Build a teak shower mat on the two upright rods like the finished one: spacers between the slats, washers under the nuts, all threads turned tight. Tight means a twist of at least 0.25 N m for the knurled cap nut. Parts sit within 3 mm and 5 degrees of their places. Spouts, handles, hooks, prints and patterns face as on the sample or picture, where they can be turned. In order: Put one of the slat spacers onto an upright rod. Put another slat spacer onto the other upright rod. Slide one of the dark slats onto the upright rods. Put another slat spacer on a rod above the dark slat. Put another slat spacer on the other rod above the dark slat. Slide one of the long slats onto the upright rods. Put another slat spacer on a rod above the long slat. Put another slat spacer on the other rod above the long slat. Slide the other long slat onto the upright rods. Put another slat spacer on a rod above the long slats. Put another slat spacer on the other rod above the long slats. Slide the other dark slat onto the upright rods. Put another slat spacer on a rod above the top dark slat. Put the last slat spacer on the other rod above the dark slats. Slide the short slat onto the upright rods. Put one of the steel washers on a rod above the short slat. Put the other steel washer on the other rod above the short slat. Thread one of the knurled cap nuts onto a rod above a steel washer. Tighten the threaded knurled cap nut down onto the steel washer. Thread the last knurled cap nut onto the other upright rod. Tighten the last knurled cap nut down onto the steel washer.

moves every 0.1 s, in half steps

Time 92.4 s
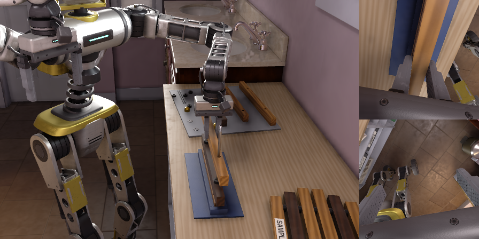C528 R434591454500600500438500421110e363546464 L527661525500600501400500492022e535600596

L500552500
L500534500
L500522500
L500510500
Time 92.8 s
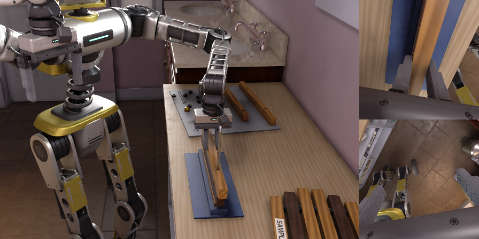C528 R434591454500600500438500421110e363546464 L527670524500600500400500492022e534604595

hold
hold
L500502500500500500512
hold
